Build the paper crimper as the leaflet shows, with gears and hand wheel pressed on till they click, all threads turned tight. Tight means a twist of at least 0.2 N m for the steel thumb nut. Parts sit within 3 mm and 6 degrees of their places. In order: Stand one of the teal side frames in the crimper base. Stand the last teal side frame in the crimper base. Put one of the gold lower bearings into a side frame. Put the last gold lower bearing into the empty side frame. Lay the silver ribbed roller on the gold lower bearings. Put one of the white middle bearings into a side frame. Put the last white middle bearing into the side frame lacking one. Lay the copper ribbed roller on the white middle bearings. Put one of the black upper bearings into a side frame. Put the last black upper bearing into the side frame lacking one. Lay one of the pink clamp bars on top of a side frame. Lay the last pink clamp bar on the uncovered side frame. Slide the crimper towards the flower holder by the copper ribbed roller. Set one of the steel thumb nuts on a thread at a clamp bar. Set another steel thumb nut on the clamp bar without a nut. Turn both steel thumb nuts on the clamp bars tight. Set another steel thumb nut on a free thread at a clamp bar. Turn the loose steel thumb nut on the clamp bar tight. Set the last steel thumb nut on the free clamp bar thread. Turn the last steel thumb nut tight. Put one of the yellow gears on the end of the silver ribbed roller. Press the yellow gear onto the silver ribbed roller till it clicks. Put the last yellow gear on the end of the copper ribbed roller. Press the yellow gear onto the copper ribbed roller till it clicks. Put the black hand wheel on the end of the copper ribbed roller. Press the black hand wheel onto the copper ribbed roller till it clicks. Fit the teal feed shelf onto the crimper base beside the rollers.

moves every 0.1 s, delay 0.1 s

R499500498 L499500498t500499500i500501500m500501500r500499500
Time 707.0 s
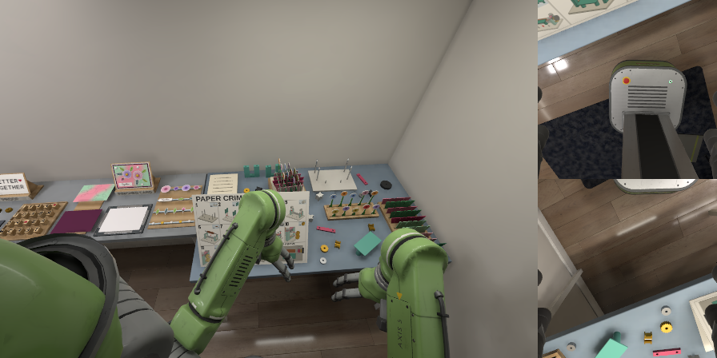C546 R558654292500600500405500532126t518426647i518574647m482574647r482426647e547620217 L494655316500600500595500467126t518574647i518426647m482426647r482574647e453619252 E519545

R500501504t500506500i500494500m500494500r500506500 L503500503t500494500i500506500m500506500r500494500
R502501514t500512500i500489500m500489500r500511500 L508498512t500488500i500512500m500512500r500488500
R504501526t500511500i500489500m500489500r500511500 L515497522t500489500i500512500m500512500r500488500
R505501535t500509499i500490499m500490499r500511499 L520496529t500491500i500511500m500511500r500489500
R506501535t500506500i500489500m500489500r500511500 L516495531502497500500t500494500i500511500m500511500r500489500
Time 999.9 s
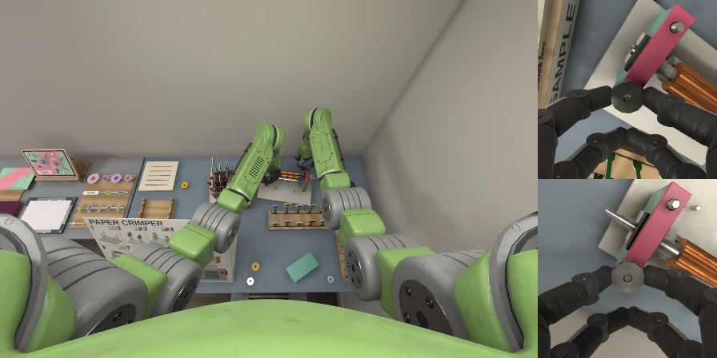C562 R537697372500600500408500460017t519484646i518517645m482504645r482495645e543626295 L497697355500600499592500540018t519517645i518483646m482495645r482505645e466629284 E500562

R501498498500512500500 L497498499501513500500i500543472r500461469
R502498499500517500500 L496498500501518500500
R502498499499519500500 L495498501501520500500t500471484
R503498499499519500500 L495498501501520500500
R503498499500519500500 L495498502501519500500
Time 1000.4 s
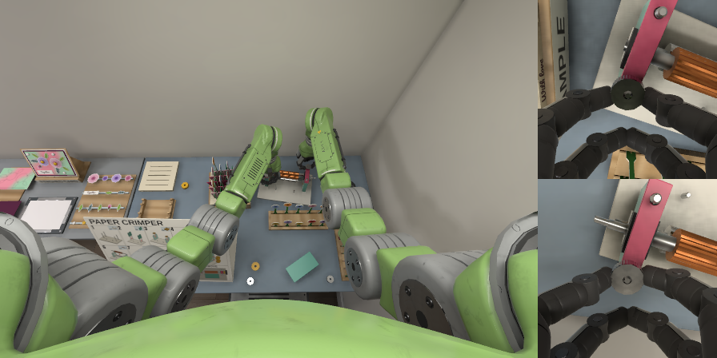C562 R538697372500600500401500488016t518485646i518517645m482504645r482495645e543626296 L496697354500600500599500512016t519516645i518484646m482495645r482505645e465630284 E500562

R502498499500520500500 L496498503500519500500
R502498499500520500500 L496498503500520500500
R502498499500520500500 L496497503501520500500
R502498499500520500500 L496498504501520500500
R502498499500519500500 L497498504501520500500
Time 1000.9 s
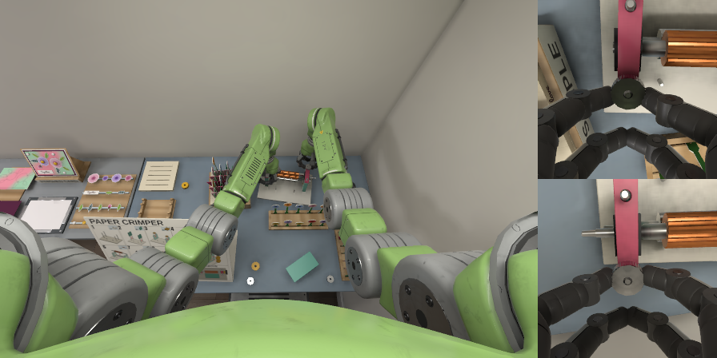C562 R539697372500600500402500519016t517485646i518517645m482504645r482495645e544626296 L494697354500600499598500481015t519516645i518484646m482495645r482505645e465629284 E500562

R502498499500519500500 L497497504501520500500
R503498499500519500500 L497498504501520500500
R503498499500520500500 L498498504501520500500
R502498498500520500500 L498498504501520500500
R502498497500519500500 L497498503500520500500
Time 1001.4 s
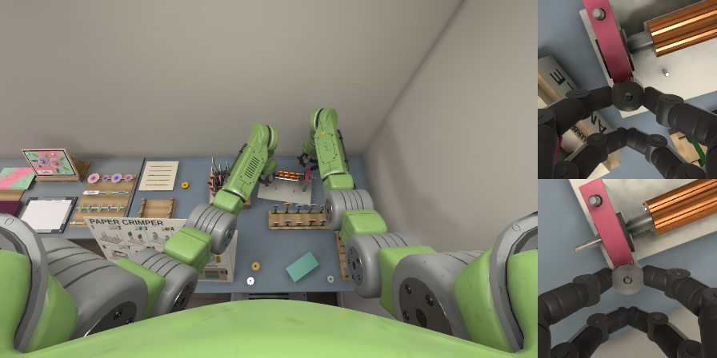C562 R541697371500600500416500555016t517485646i518517645m482504645r482495645e545627294 L493697355499600500584501446016t519516645i518484646m482495645r482505645e464628284 E500562

R502498498500514500500 L498498502500514499500
L499498501501507499500
hold
Rt502530483i499458473
hold
Ri499458473 L500498501500501500500
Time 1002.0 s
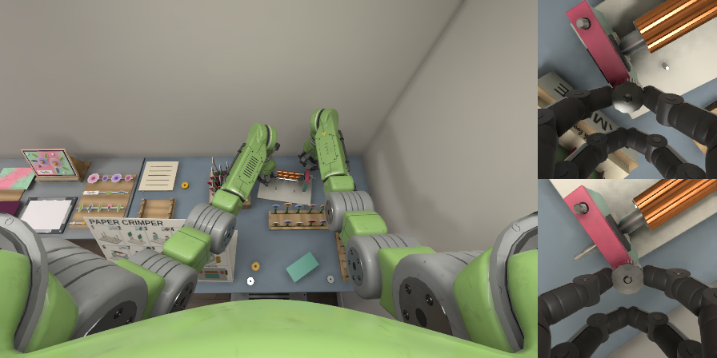C562 R542697371500600500423500564016t517485646i518517645m482504645r482495645e545628294 L492697356500600500577500436016t520516645i518484646m482495645r482505645e464628284 E500562

Rt501521490i499470485m500472482r500528482 L500498500500500500500t499480491i500530485m500529482r500472482
R500498499500499500500t500505498i500492498m500493497r500507497 L500498500500499500500t500495499i500508498m500508497r500493497
R499498499500497500500t500499500i500501500m500501500r500499500 L500498500500497500500t500501500i500499500m500499500r500501500
R499499499500495500500t500499500i500501500m500501500r500499500 L500498499501496500500t500501500i500499500r500501500
R499499499500493500500t500499499i500501499m500501499r500499499 L501499499501493500500t500501499i500498499m500499499r500501499
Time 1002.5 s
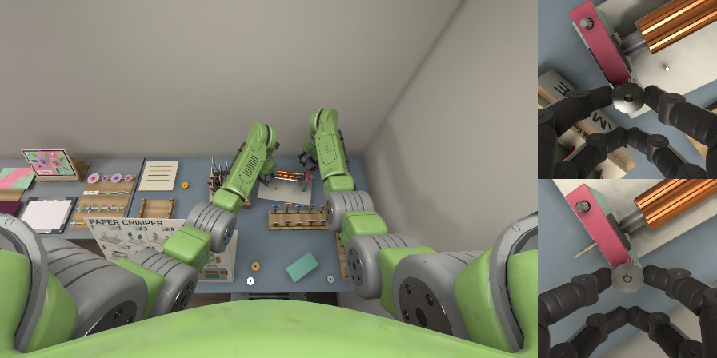C562 R541697371500600500421500561020t517482646i518519646m482507646r482493645e545628294 L493697356500600500579500438020t520519646i518482646m482494646r482507646e464628284 E500562

R498499500500486500500t500498499i500501499m500501499r500499499 L502499498500486500500t500501499i500498499m500498499r500501499
R497500500500480500500t500493500i500506500m500509500r500491500 L502499497500480500500t500507500i500493500m500491500r500509500
R496499500500477500500t501492501i500509501m500515501r500485501 L503499497500477500500t499509501m500485501r500515501
R496499500500480500500t501495501i500507501m500514502r500486502 L503500497500479500500t499506501i500496501m500486501r500514501
R497499499500488500500t501500501i500502501m500510501 L502500498500488500500t499502501i500499501
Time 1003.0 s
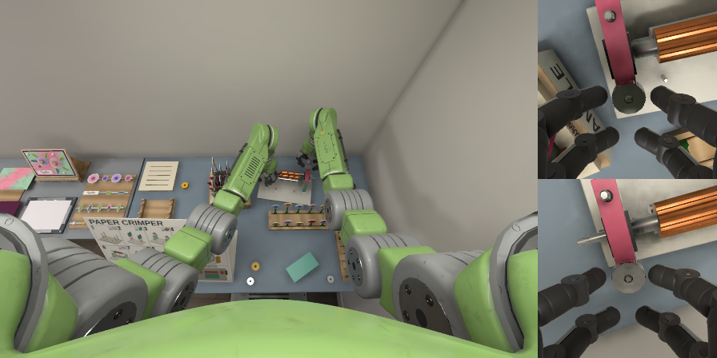C562 R540697372500600500405500531036t518475646i518527646m482519646r482481646e544627295 L494697355500600500595501468035t519527646i518476646m482481646r482519646e465629284 E500562

Ri500498500r500495500 L500500498t500498500m500495500r500505500
Ri500497500r500498500 Lt500497500
hold
hold
R500499500i500499500
hold
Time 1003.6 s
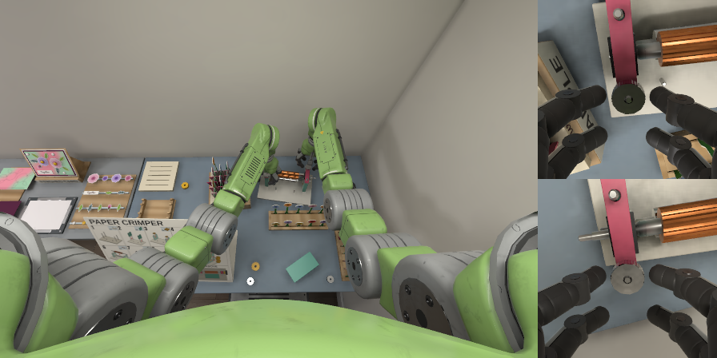C562 R540697372500600500404500528032t518476647i518525646m482524646r482477646e544627295 L494697355499600500596501471032t519524646i518476647m482476646r482524646e465629284 E500562

hold
R499499499
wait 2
Rt500505500i500496500m500496500r500503500 Lt500497500i500505499m500503500r500497500
Rt500506500i500495500m500495500r500504500 Lt500496500i500506499m500504500r500496500
Rt500506500r500504500 Lt500496500m500504500
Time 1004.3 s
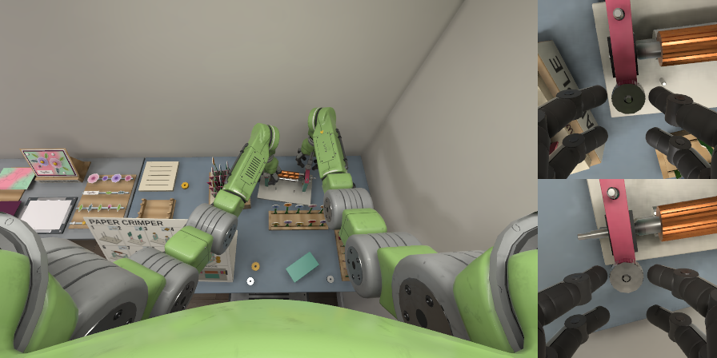C562 R540697372500600500404500528025t518480647i518521646m482521646r482478646e544626295 L494697355499600500596501471027t519522646i518479646m482478646r482522646e465629284 E500562

Ri500495500m500495500r500504500 Lt500496500i500504500m500504500r500496500
Rt500500499i500495500m500495500r500504500 Lt500496500i500504500m500504500r500496500
Ri500501500m500495500r500504500 Lt500501500i500499500m500504500
Ri500501499m500495500r500504500 Lt500501500m500504500r500496500
Ri500501500m500495500r500504500 Lm500504501r500496501
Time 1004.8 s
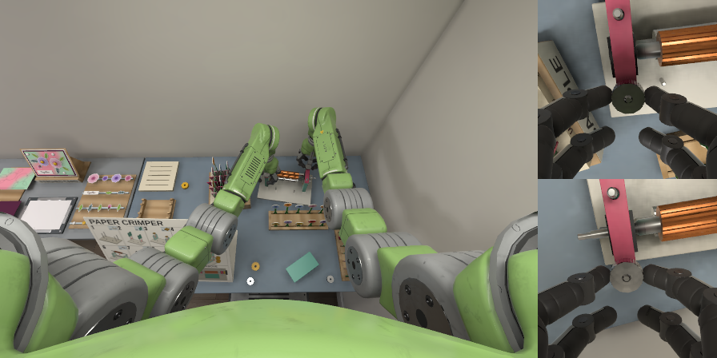C562 R540697372500600500404500528024t518480647i518520647m482514647r482484646e544626295 L494697355500600500596501471024t519520647i518480646m482484646r482517646e465629284 E500562

Rm500495500r500504500 Lm500504500
Rm500495500r500504500 Lm500505500r500496500
Rt500500501m500495500r500505500 Lm500506500r500494500
Rm500495500 Lm500505500r500494500
Rm500495500r500505500 Lm500505500r500495500
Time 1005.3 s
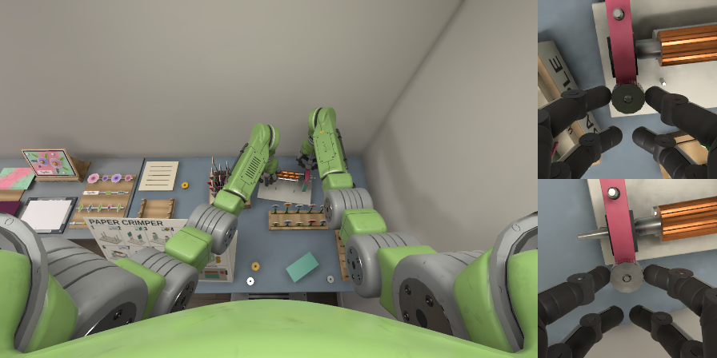C562 R540697372500600500404500528024t518480647i518520647m482508647r482490646e544626295 L494697355499600500596501471024t519520647i518480646m482490647r482511647e465629284 E500562

Rr500505500 Lm500506500r500494500
Rt500500499r500505500 Lt500491497i500512496m500512494r500488494
Rt500512496i500486495m500487493r500512494 Lt500478491i500529487m500527483r500472483
Rt500524490i500468485m500470481r500528482 Lt500468483i500542474m500539468r500460468
Rt500533482i500456472m500458466r500540468 Lt500468482i500542473m500540468r500460468
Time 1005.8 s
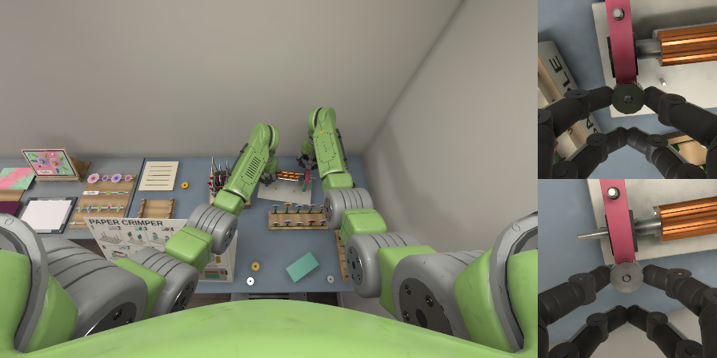C562 R540697372500600500404500528019t518483646i518518646m482505646r482494646e544626295 L494697355499600500596501471018t519517646i518483645m482496645r482505645e465629284 E500562

R500498499500503500500t500533481i500456471m500458465r500540467 L499499499500502500500i500542473r500460468
R501498498500510500500m500459466r500540468 L498498499500508500500
R501498498500515500500 L496498499500515499500t500470483
R502498498500518500500 L496499500500518499500
R502498498500519500500i500457472 L496499500500519500500
